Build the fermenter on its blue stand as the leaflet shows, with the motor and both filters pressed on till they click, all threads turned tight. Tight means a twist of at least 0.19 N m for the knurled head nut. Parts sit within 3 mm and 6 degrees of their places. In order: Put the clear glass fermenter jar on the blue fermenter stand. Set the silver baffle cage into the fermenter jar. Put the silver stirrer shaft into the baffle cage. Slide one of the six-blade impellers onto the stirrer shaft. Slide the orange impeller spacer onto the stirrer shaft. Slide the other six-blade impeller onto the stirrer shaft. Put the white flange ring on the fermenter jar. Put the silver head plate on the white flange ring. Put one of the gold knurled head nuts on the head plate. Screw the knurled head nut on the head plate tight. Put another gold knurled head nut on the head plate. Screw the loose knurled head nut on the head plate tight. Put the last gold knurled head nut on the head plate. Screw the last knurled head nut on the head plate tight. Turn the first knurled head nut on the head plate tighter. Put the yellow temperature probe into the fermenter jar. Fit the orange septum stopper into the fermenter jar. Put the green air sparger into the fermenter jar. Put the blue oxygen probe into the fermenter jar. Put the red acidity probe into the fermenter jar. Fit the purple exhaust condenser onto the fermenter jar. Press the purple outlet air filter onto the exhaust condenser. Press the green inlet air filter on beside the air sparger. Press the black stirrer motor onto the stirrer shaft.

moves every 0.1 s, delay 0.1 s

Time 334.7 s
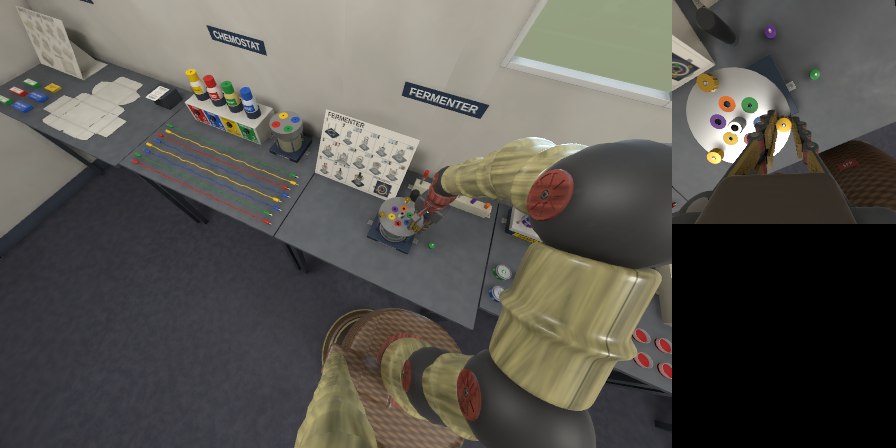C564 R572692339500600500561500421023e556544272

R501498500501511499500
R501498500501509499500
R501498500501509500500
R501498500501510500500
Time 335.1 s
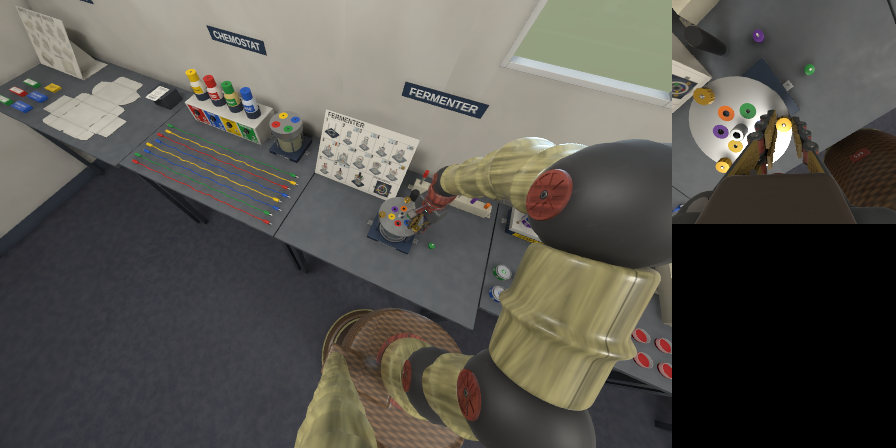C564 R572692339501600500547500412023e556544272

R501498499500499500500
hold
hold
hold
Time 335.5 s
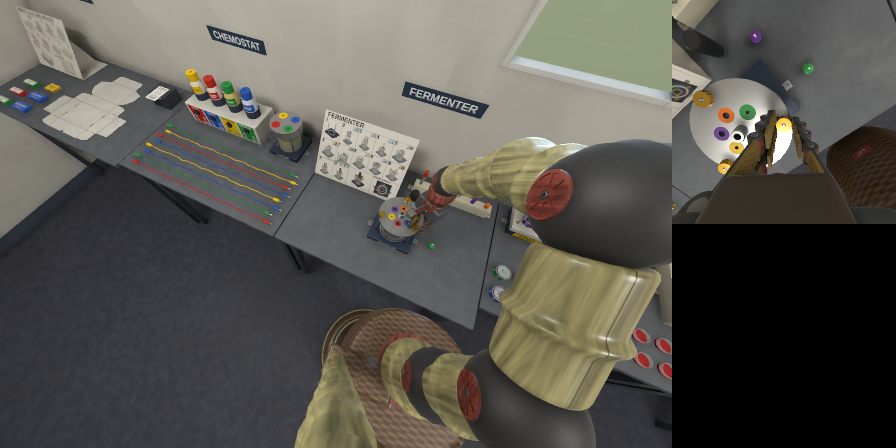C564 R572692338500600500546500411023e556544272

hold
R500498499500504500500
R500498499500509500500
R500498499500509500500
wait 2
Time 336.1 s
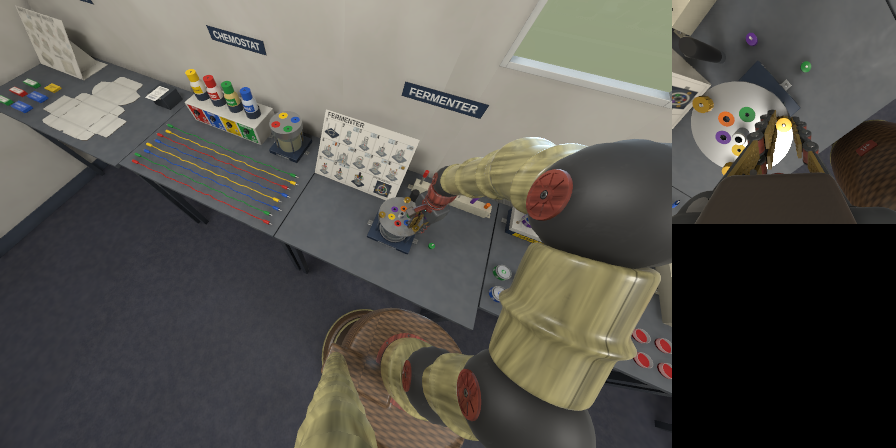C564 R571692338500600500540500408023e555544272

R501498499500501500514
hold
hold
hold
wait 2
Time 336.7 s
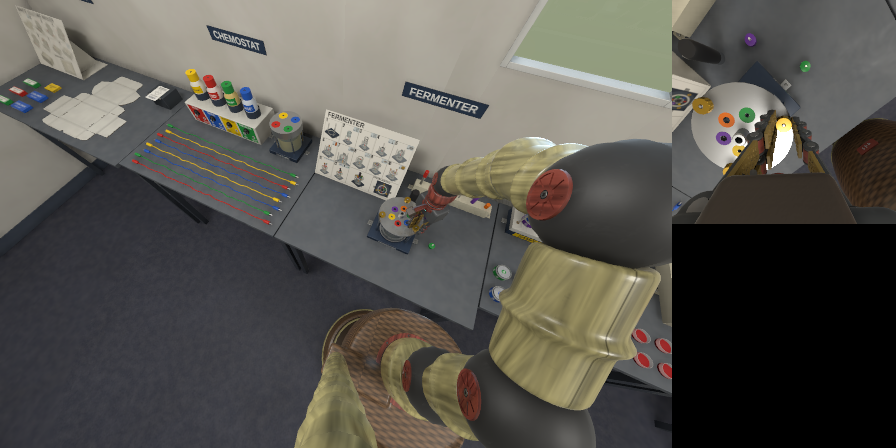C564 R572692338500600500539500408026e556544272

R500499498
hold
R500497499
R500487501
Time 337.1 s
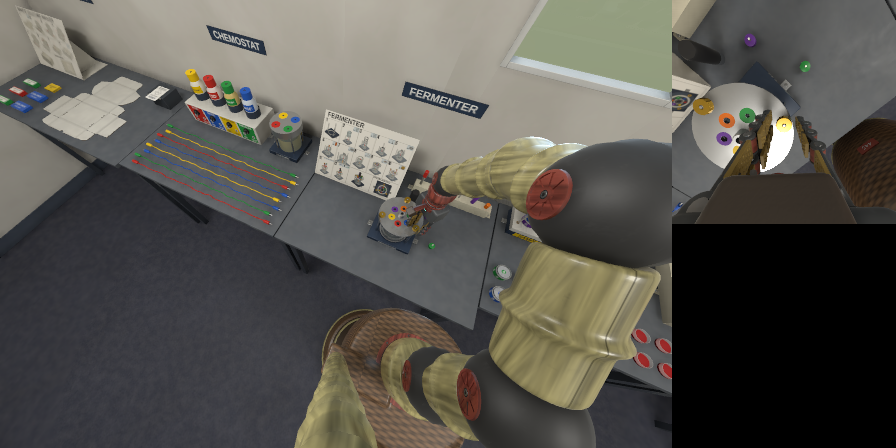C564 R571692338500600500538499408037e555544272

R499477507500497500500
R497477523500485500500
R496485540500473501500
R495494551500467501500
